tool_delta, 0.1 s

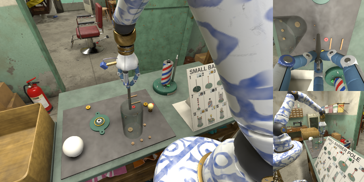R -40 374 469, 1 100 0, 11 0 99, 8, tips 0 -12 146, 10 6 146, -10 6 146. Base. Camera 589, -1 66 75, 100 1 0

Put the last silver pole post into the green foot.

R467551492500500456492t500514492i482490488m517490489 B500500500
